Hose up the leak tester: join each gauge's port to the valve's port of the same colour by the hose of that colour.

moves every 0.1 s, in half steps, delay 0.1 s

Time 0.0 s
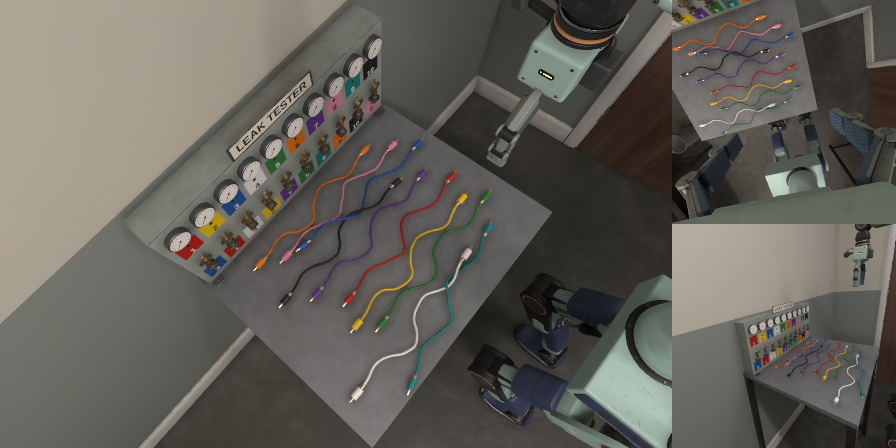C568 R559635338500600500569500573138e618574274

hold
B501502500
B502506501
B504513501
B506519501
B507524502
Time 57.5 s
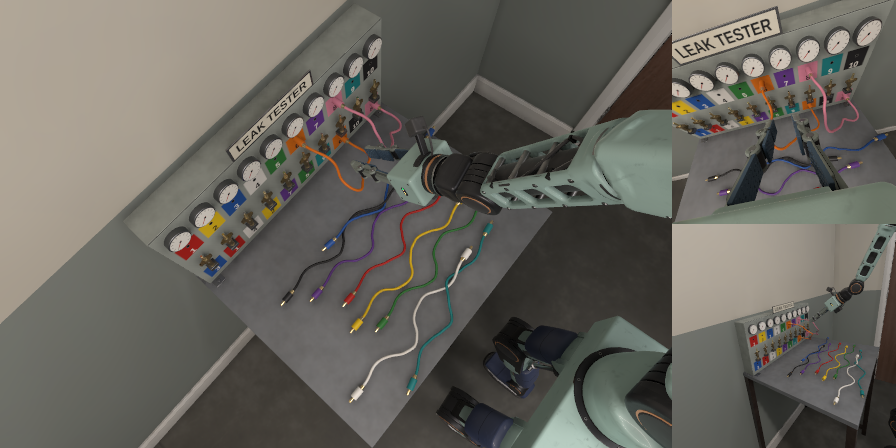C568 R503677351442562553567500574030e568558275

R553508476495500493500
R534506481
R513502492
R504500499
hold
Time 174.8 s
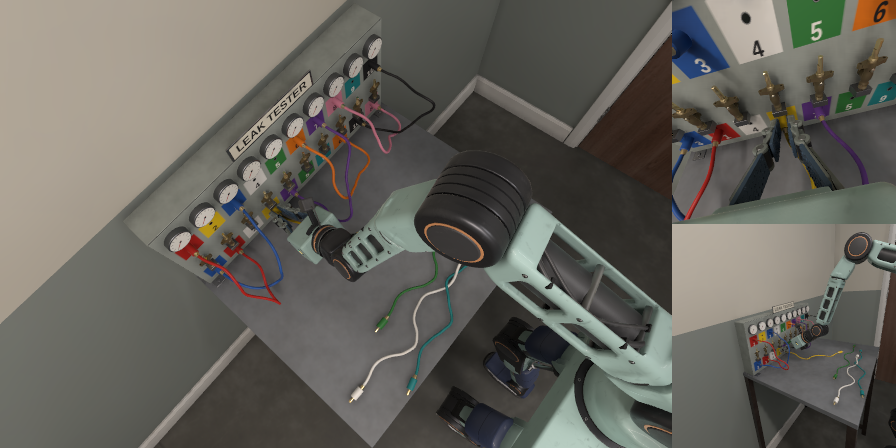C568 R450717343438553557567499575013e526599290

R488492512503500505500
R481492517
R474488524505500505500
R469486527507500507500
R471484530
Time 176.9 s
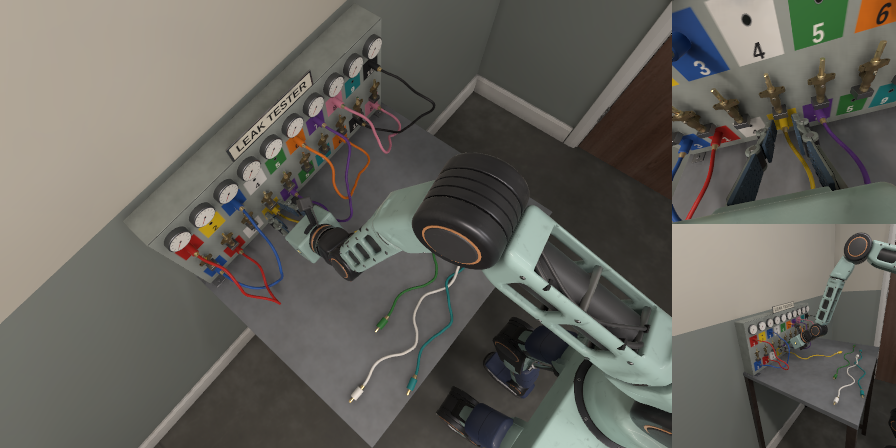C568 R449717344438553557567498574029e525599290

R507494493
R524482478
R547470459498508498500
R570464445495522495500
R583470439491536492500
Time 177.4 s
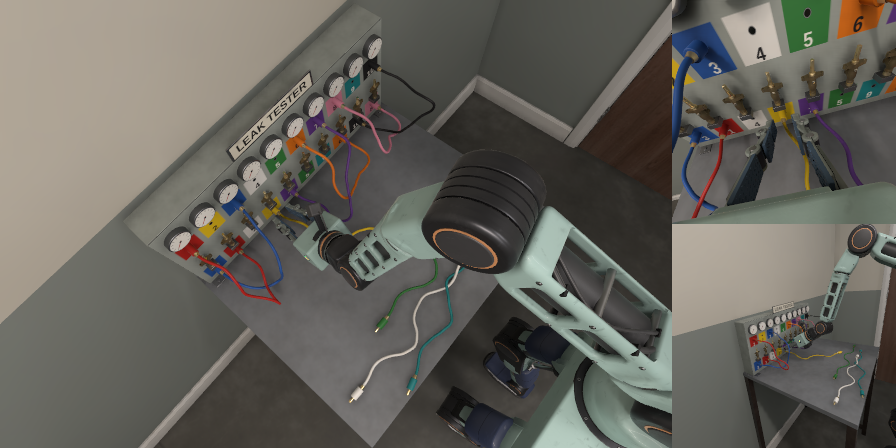C568 R456712338441555559570499571029e527594287

R590484438489548492500e496452424
R589494444489554492500e493468434
R589496452491556494500
R591494467492556497500
R594494483494558497500
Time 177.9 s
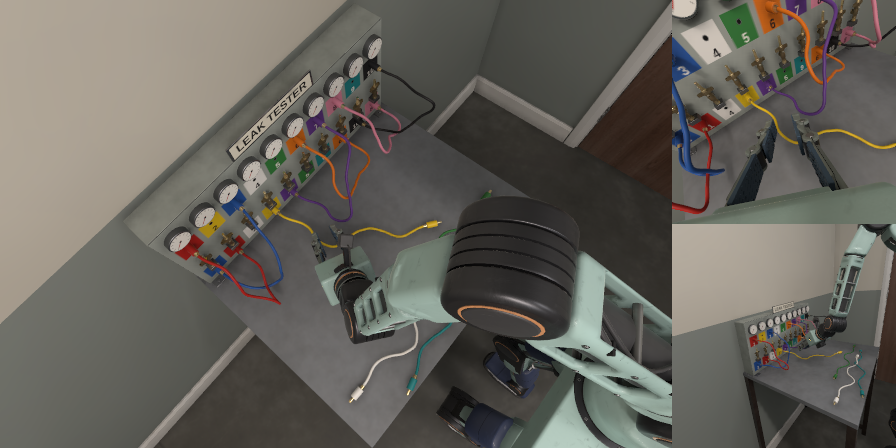C568 R480708324473563573594500535029e527582271

R597492500498558498500
R597492512502558498500
R598488522504558499500
R597486526509558497500
R594484530511556496500
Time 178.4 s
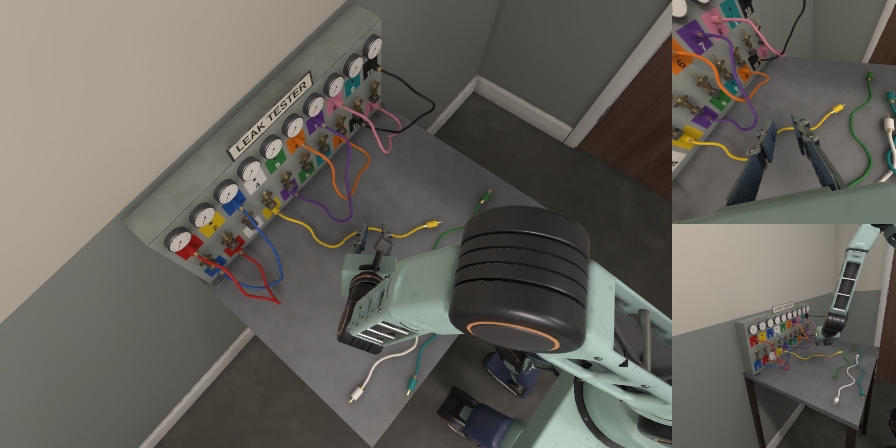C568 R505705326514562577599499483029e528580268

R586486529511552494500
R569496526509540495500
R541518521507522497500
R518524513
R505514505502502498500
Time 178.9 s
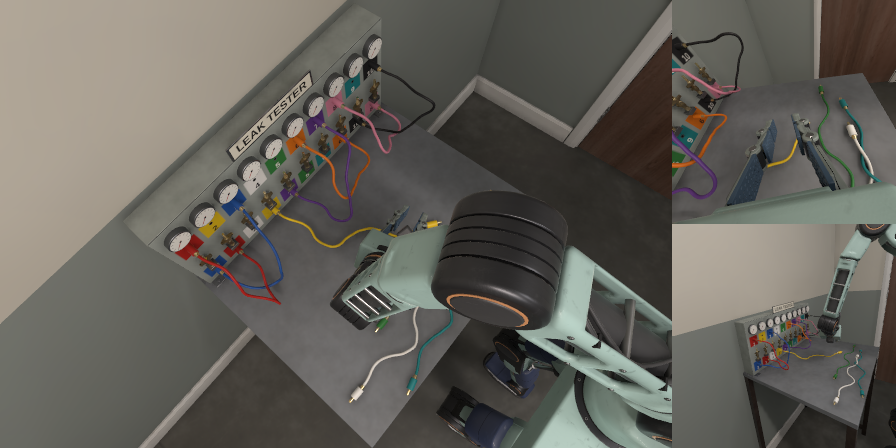C568 R523705332542555572587499451029e526584273

R500502500
hold
hold
R500500500
R500502500500502500500
R500506498500506500500
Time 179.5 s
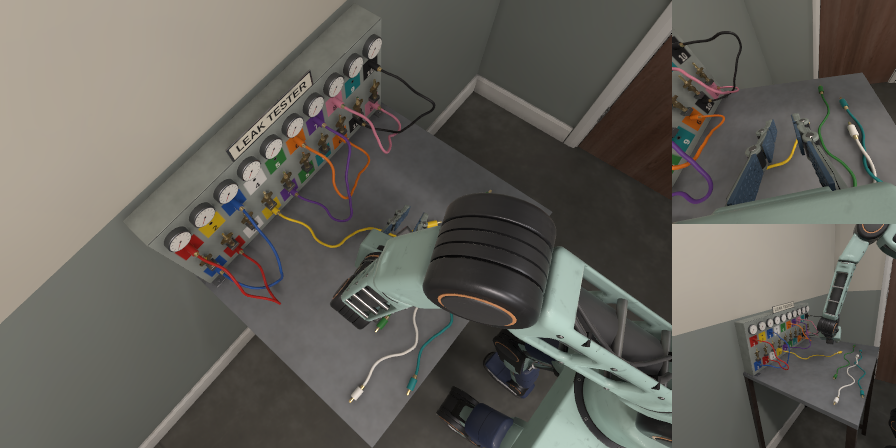C568 R523706332542554572587499450029e525586273

R499514494498514502500
R498524489498526502500
R500532488500534500500
R500534488500534500500
R500532488500532500500
